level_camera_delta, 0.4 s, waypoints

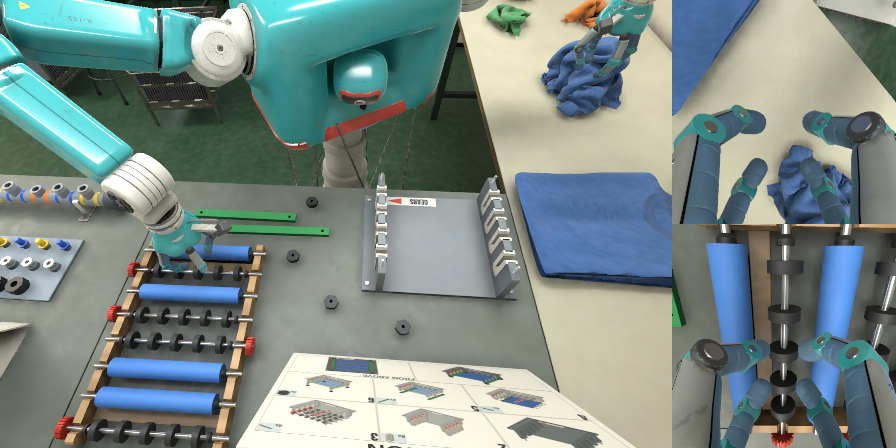R -290 569 313, 0 100 -1, -74 -1 -68, 32, tips 0 -23 123, 23 0 123, 0 23 123, -23 0 123. L 535 417 679, 0 100 -1, -100 0 10, 42, tips 0 27 123, 27 0 123, 0 -28 123, -27 0 123. Base. Camera 1417, -3 83 56, 100 3 0

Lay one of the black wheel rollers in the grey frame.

R485502500500500500501t500500500i500500500m500500500r500500500 L500500499t500500500i500500500m500500500r500500500 B500500500
